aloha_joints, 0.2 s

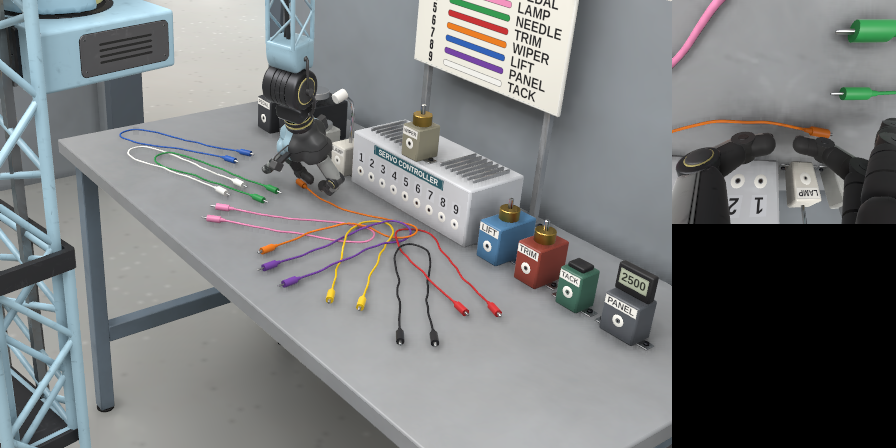R joints -10 75 1 102 1 -21 -82, 726 134 25, 40 9 -91, -3 100 8, 20, tips 0 -23 158, 30 123 158, 0 21 160, -30 125 157. Torso joints 805. Camera -596 -1159 866, 65 61 -45, 70 -72 4
[-0.173, 1.304, 0.025, 1.773, 0.023, -0.358, -1.436, 0.13, 0.000, -0.023, 0.158, 0.030, 0.123, 0.158, 0.000, 0.021, 0.160, -0.030, 0.125, 0.157, 0.805]

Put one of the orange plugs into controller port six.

[-0.082, 1.253, 0.090, 1.789, -0.187, -0.281, -1.520, 0.16, 0.000, -0.026, 0.158, 0.030, 0.126, 0.156, 0.000, 0.023, 0.160, -0.030, 0.125, 0.156, 0.805]
